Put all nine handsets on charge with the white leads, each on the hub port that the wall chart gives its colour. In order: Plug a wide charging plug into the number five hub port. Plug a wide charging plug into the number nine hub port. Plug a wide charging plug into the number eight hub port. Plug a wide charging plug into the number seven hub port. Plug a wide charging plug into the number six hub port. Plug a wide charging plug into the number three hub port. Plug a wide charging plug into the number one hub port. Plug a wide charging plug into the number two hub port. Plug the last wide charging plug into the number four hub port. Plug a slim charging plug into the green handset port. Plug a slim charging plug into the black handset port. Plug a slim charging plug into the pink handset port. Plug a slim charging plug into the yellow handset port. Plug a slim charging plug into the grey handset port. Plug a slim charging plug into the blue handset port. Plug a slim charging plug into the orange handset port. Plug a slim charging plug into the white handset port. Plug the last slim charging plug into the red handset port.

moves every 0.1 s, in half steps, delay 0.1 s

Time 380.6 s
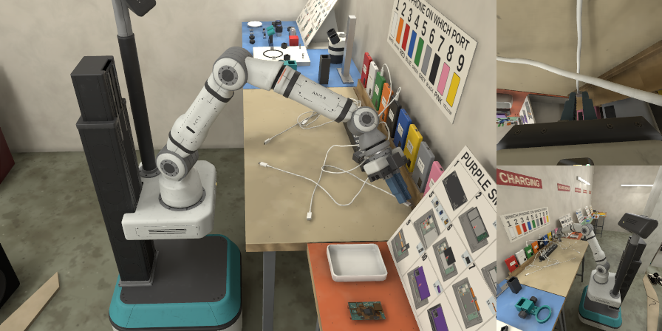C536 R600683465546569444578499562011e488618526

R475448511537538481500
R482456507539540482500
R488462503539540482500
R491464500539538480500
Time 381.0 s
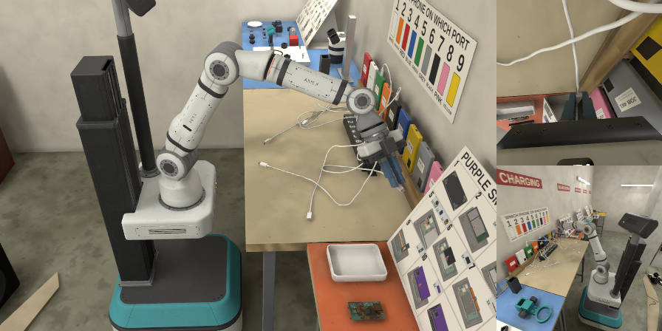C536 R595672468541577451589476538011e484615526

R490464498539538480500
R491464496541540481500
R492464494540540483500
R492464492539540482500
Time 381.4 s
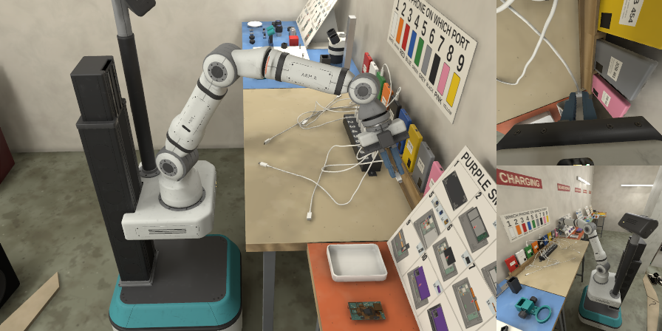C536 R593664467540584464590457501011e483615524

R493462490539540482500
R496462489539540480500
R499464488539540480500
R499464487539538480500
